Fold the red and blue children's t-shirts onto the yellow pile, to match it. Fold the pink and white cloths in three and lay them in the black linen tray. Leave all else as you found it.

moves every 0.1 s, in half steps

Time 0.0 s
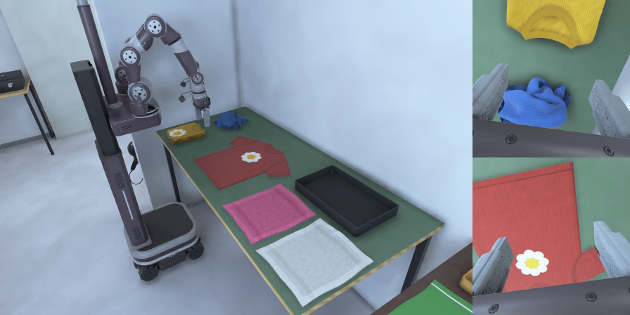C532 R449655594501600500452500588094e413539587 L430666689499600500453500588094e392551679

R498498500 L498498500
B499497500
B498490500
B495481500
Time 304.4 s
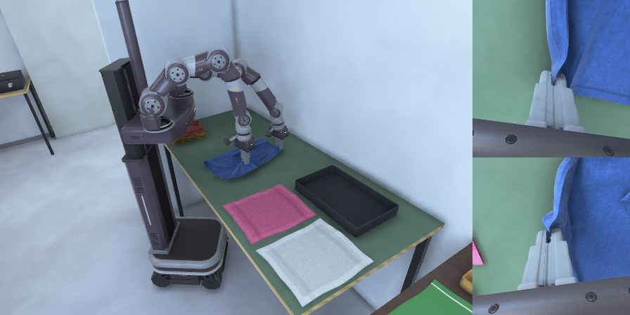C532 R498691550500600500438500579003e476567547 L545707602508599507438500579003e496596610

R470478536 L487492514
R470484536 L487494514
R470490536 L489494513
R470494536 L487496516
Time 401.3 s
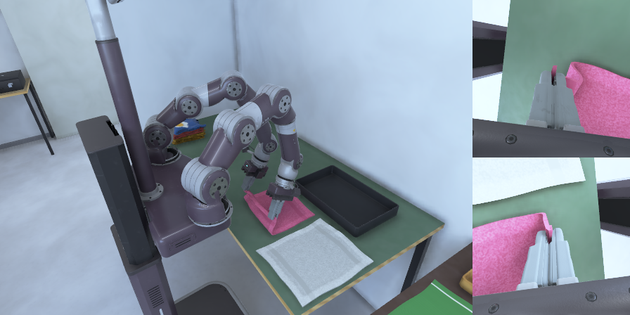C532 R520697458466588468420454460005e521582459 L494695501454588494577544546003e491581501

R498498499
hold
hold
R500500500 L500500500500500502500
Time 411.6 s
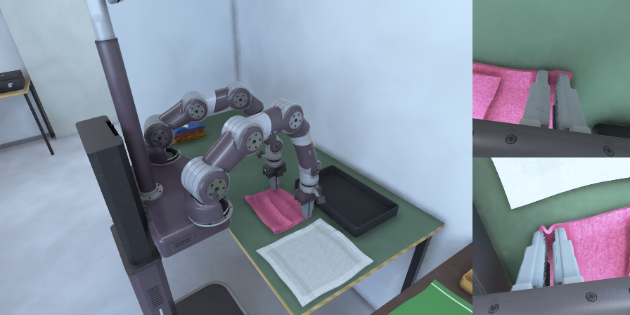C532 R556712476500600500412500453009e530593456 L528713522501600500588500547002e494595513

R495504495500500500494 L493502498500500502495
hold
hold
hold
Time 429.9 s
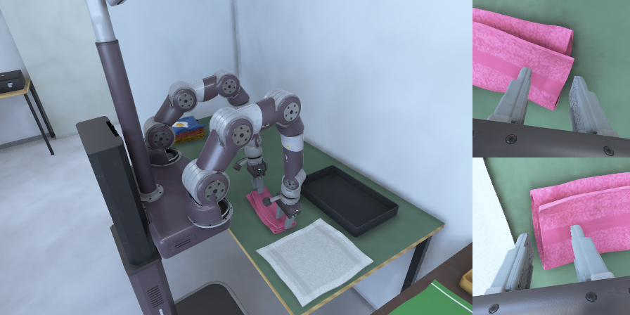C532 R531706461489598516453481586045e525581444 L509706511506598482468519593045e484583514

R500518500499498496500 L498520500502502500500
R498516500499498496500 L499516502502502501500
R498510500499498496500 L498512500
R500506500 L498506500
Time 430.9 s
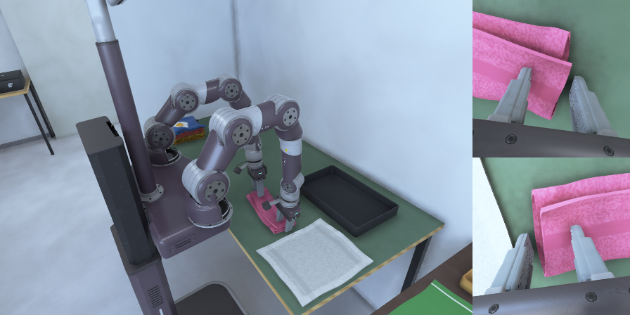C532 R532710461491599515452483586045e524585445 L509710511505598483469518593045e486587514

L498502499
R498502499 L500504500
R498504500 L500504500
R498504500 L498504499
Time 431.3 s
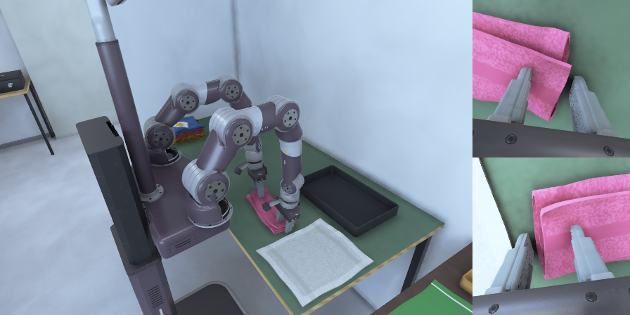C532 R531711461491599515452483586045e525586445 L509711511505598483469518593045e486588514

R498502499 L498504499
R498502499
L498502500
R498502500 L498504500
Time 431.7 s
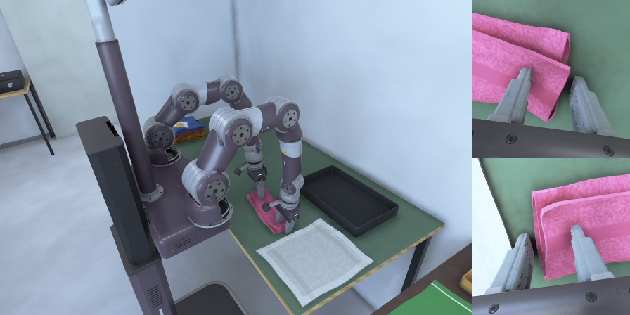C532 R531711461491599515452483586045e525587445 L509712511505598483469518593045e486588515

hold
hold
R498502499 L498502499
L498502499502500500500
hold
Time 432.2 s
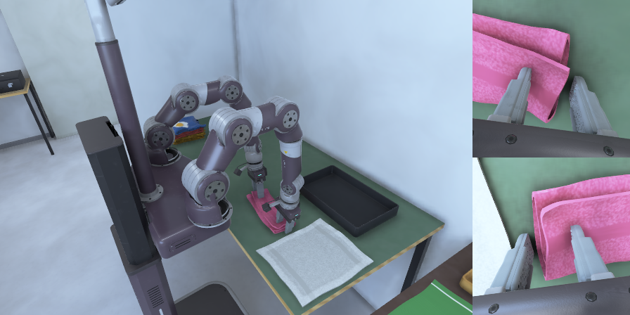C532 R531711461491598515452483586045e525587445 L509712511506598484469517593045e486589514

hold
R495502505500500500460 L500502494500500500460
R490504511500500500460 L503504487500500500460
R491504513500500498490 L502504483500500500461
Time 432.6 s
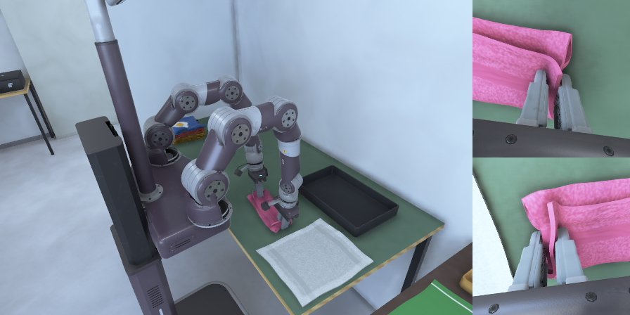C532 R530711463491598516452482586021e524587446 L510712509506598483469518593008e487589513

R494506508498500499492 L502506485
R495506505498500500490
R496506501500500500492
R498506500500500500492
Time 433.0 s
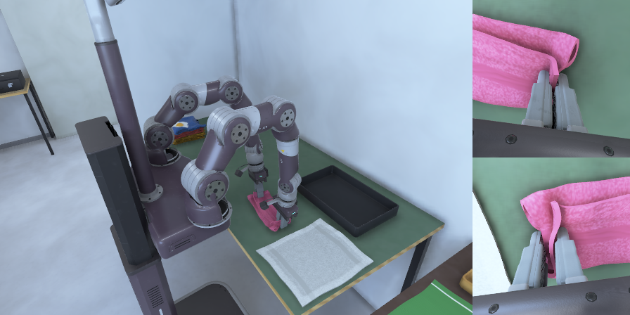C532 R530711464491598516452482586015e523587447 L510711508506598484469518593007e487588512

R498506500498500499492
hold
hold
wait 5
R498504499 L497508497
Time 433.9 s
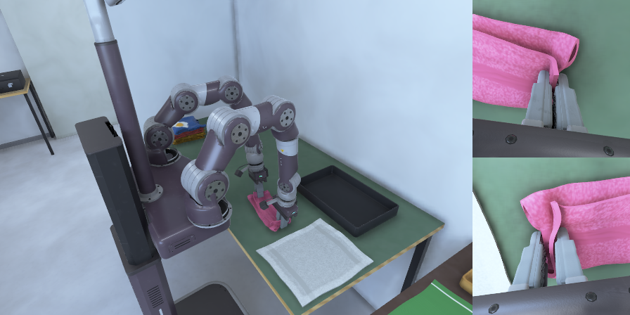C532 R530711464492599515452483586015e523587447 L510711508506598484469517593007e487588512

R498502499 L497506497
R498498500 L498500499
R498492500 L498496499
R498486499 L497490497
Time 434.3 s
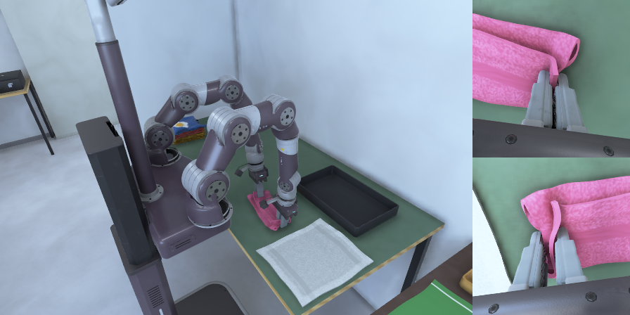C532 R530710465492599515452483586015e522586447 L510711508506598483469518593007e487588512

R498482499 L497484497
R498482499 L498482499
R498484499 L500482500
R500484500 L498484500
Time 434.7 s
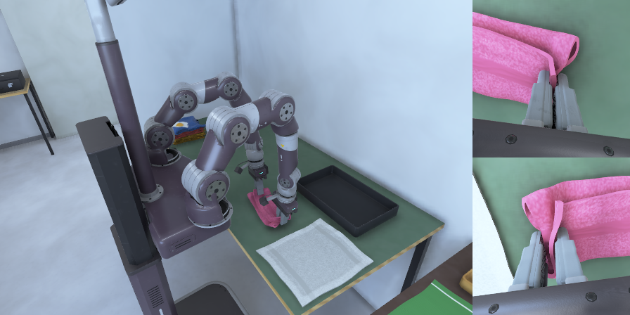C532 R530706464492599515452483586015e522582447 L510707508506598484469517593007e486584511

R498486499 L498486500
R498490499 L498490500
R498494499 L498494499
L500496498
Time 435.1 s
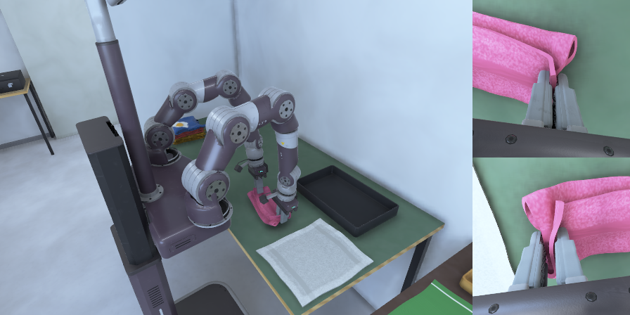C532 R530705464492599515452483586015e522580447 L510705508506598483469517593007e485583511

hold
hold
hold
R500494500 L498494500
R500486500 L500486502
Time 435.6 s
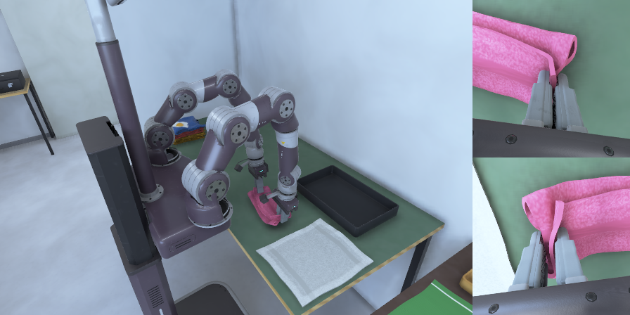C532 R530704465492599515452483586015e522580447 L511705508506598483469517593007e485582511

R500476502 L502474501
R503466503 L503466503
R505460503 L505460505
R510458506 L508456506
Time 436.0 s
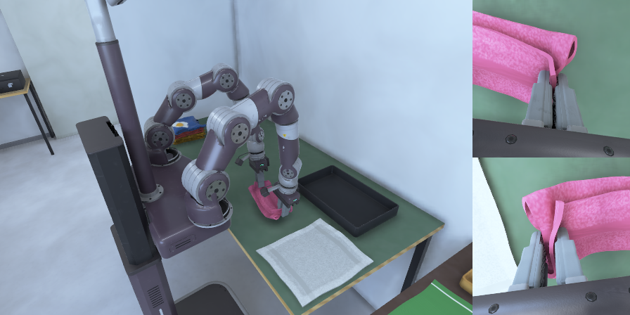C532 R531696465492599515452483586015e521573446 L512697509506598484469518593007e483577511

R512462507 L510460508
R512468507 L510468508
R515476509500498500500 L513474509
R517482510 L515480509500498500500
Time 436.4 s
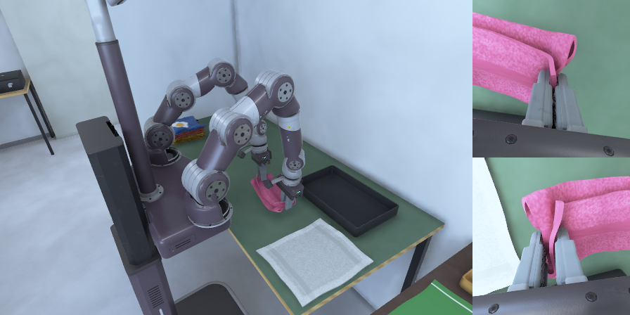C532 R535690467492599515451483586015e520568446 L515690511506598483469518593007e481572511

R517486510 L517486508500496500500
R521488509500498500500 L521488509500496500500
R525488508 L523486509500496500500
R529490509 L523488509500494500500
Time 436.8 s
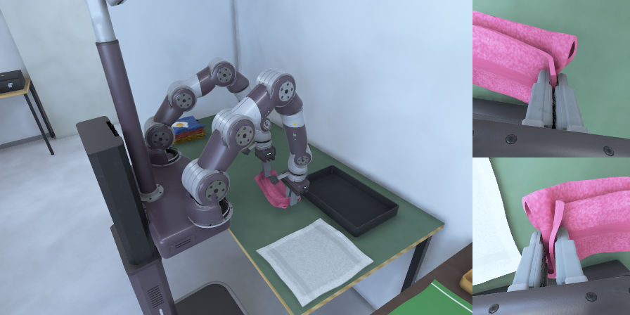C532 R540687470491599515451483585015e521567445 L520688513506598484466517592007e481572511

R532490511502498500500 L527488510500494498500
R534490512 L527490510501496498500
R536492512500498500500 L530490511502496500500
R540492511 L532490511500494500500
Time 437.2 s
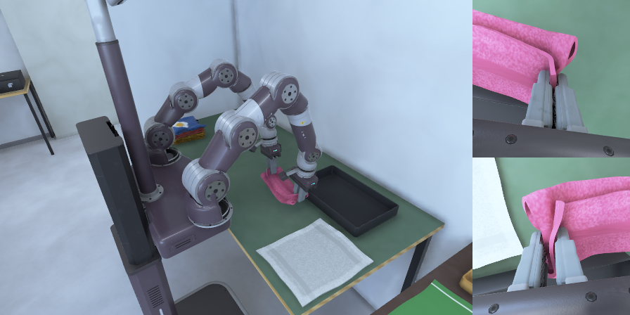C532 R548686472490598515449482584015e524569445 L527686515507599484462517591007e483573512

R542494512500498498500 L533492510500494500500
R545494514 L536494512500494500500
R547494513500498500500 L538494511
R549496513 L538494511500496498500
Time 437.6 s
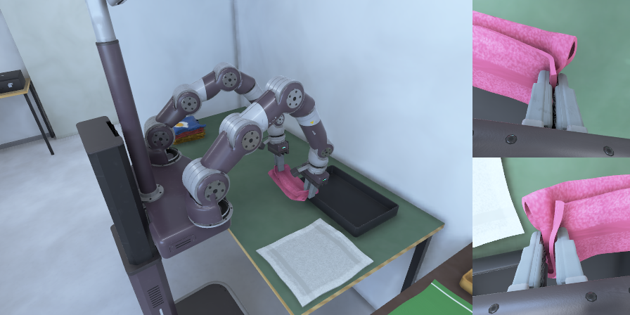C532 R558685475490598515448482584015e527572445 L535685518507598484459517590007e485576513

R545498514 L535496510500494498500
R540496513501498498500 L532496511
R529498507 L522496507502498500500
R516498504 L511498503502498500500
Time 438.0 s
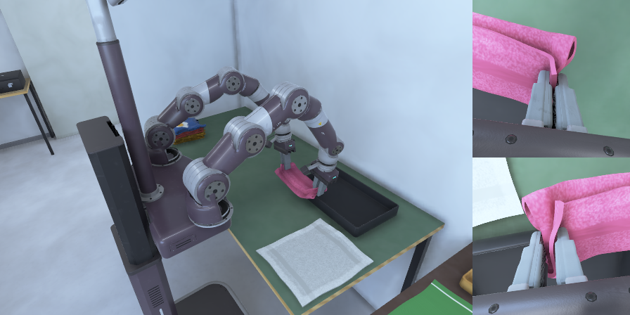C532 R566685478490598515447482583015e530577445 L542685519508599485457517589007e488580513

R504498501 L504498501
R500496500
hold
hold
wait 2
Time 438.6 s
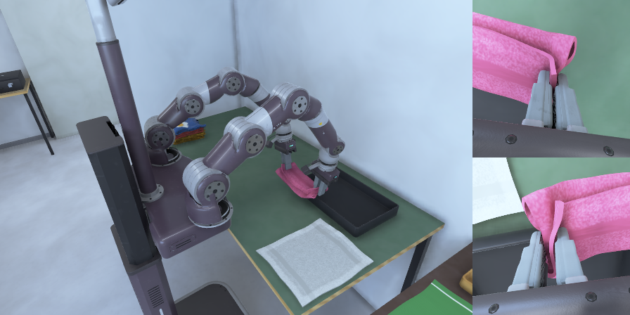C532 R567684478491598515447482583015e531577445 L542685520508599485457517589007e488581513

L496498501 B506496500
B518489500
B530482500
B539476500
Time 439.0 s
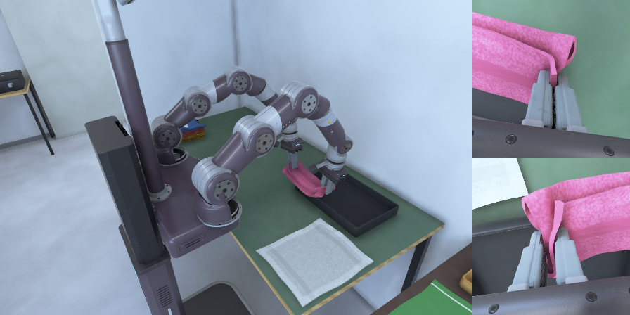C532 R577684478491598515447482583015e539577445 L552684520508598485457517589007e496581513

B546472499
B550470499
B550469500
B547471500
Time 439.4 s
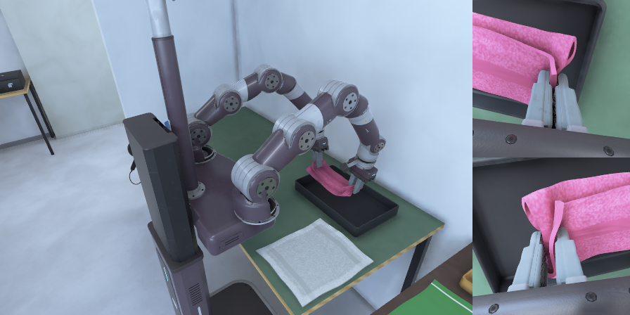C532 R603685478491598515447482583015e564577445 L579685520508599485457517589007e521581513

B541475500
B533480500
B522487500
B509494500
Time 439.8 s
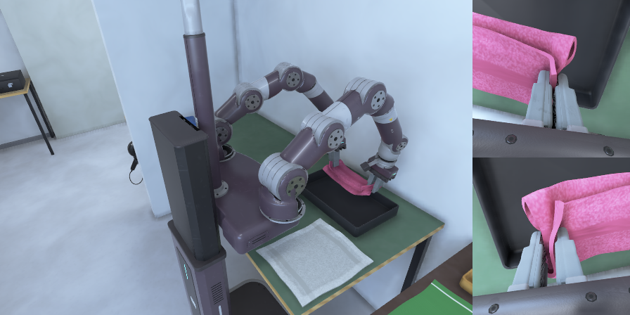C532 R618685478490598515448482583015e581577445 L594685519507599485457517589007e538580513

hold
hold
hold
hold
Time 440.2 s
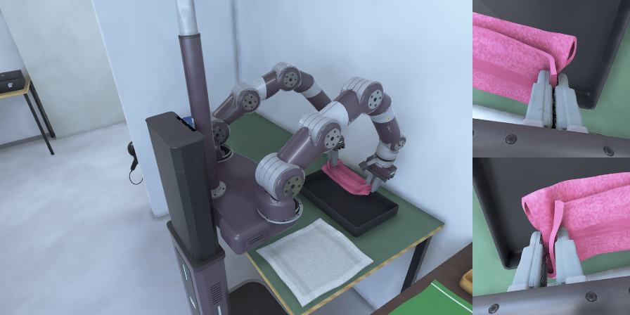C532 R617684478491598515447482583015e581577445 L592684519508599485457517589007e539580513

hold
hold
hold
hold
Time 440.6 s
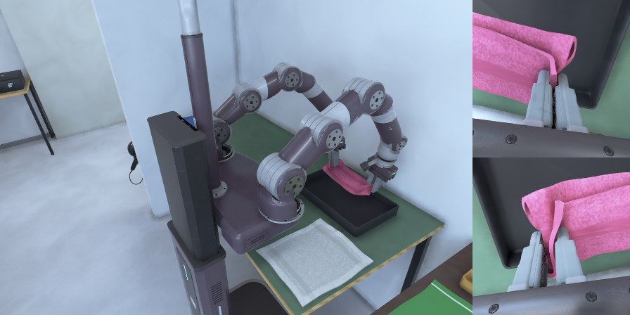C532 R617684478491598515447482583015e581577445 L593684519508599485457517589007e539581513

hold
R500502500 L500502500
R500504500 L500504500
R502508500 L500508500
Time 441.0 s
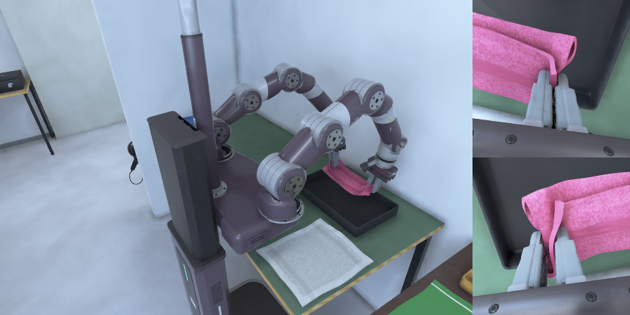C532 R618685478491598515447482583015e582578445 L593685519508599485457517589007e539581513

R502512501 L500514500
R504518501 L500520502
R504520501 L502522501
R504522501 L502522501500498500500
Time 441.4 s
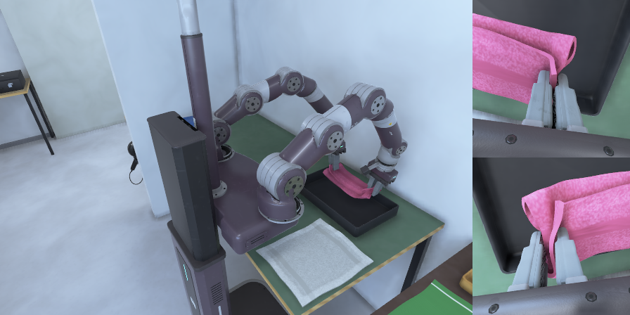C532 R619690478490598515447482583015e583581446 L594690520508599485457517589007e541585514

R504522501 L500522500
R502520500 L500522500
R500520500 L500522502
R500520502 L500522502
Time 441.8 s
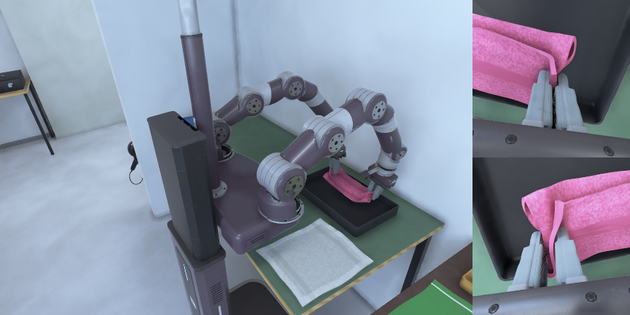C532 R620695479491598515447482583015e585585447 L595695520508599485457517588007e542589514

R500522500 L500522502
R500522500 L498524500
R500522500 L500522502
R500522500 L500524502
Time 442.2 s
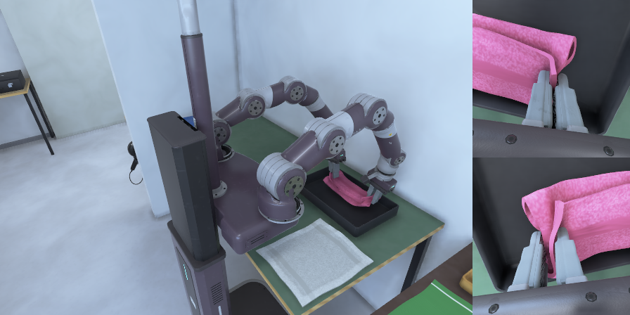C532 R620700479491598515447482583015e586590448 L595701520508599485457517588007e544594515

R500522500 L499522502
R502522500 L499522502
R502522500 L500522502
R500520500 L500520502
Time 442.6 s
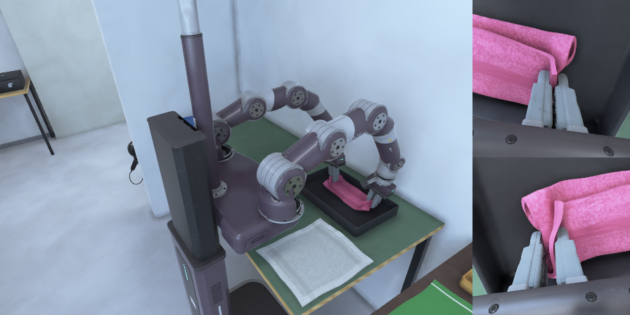C532 R621706479490598515448482583015e588595448 L596707520508599485457517588007e545598515

R500516500 L499516502
R500510498 L496512501
R500506498 L498506500
hold
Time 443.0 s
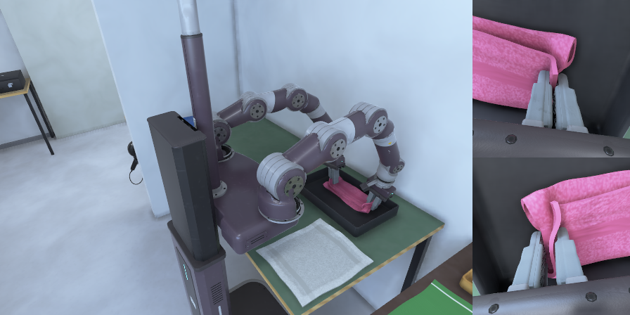C532 R621708479491598515448482583015e589597449 L596709521508598485457517588007e545601515

hold
hold
R500496498498498499515 L497498503500500502521
R502494493495498497500 L493496506502500501500
R505492488493500496500 L490492511505498503500
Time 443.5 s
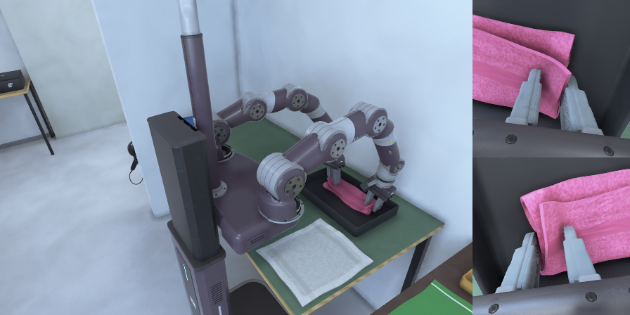C532 R622708478491599514447484583030e588597449 L595709521507599485457516589028e545601516

R506488484491500496500 L489488515507498504500
R509486479490500494497 L487488522509500504500
R511488477490500494490 L485488524512500505500
R504484483493500496503 L487484516
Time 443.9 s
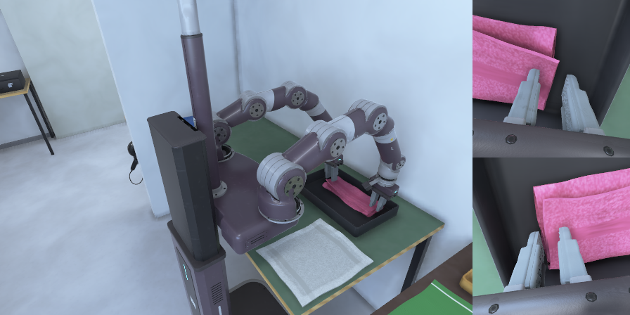C532 R624706474495600507446491584020e588595448 L593707526504600492456509589028e545599516

R500478492495500497500 L493478504505500503500
R498472499495500497500 L496472499
R496470499 L496470499502500501500
R494470500 L496470499502500501500
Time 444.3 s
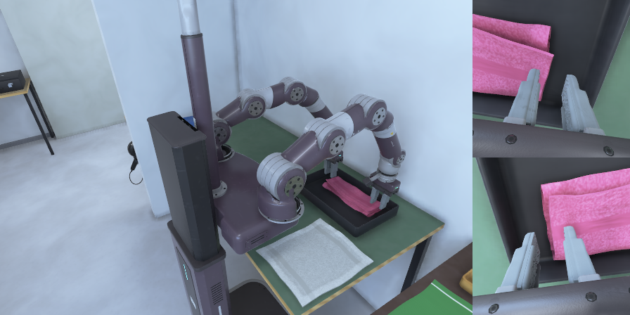C532 R624700473497600504446495584030e586590448 L592701526503600494455506589028e544594515

R493472498 L495470497
R493472498498500499500 L495470495
R491472498 L490474494502500500500
R489472499 L490474494
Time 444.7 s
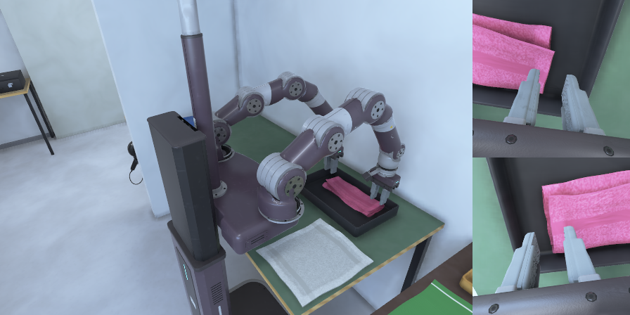C532 R623695473498600503446496584030e584585448 L591695526502600496455505589028e542589514

R488474495 L490474494500500502500
R488476495 L490476494500500502500
R489480497498500499500 L490480494
R491484498 L491486496
